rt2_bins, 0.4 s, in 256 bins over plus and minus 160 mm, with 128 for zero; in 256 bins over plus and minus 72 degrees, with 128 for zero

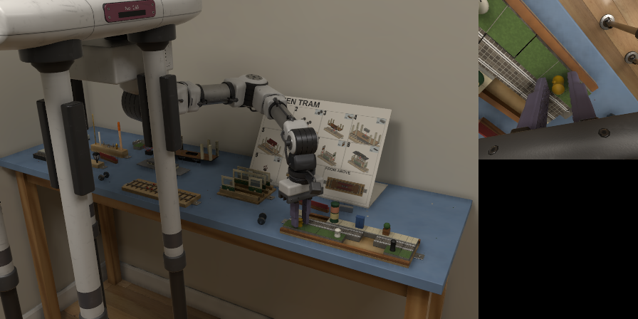R 352 -400 38, 1 1 -100, -87 49 -1, 23. Base. Camera -696 -858 655, 79 49 -36, 52 -86 -2

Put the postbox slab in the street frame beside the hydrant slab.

0 131 133 174 128 128 129 164 128 128 128
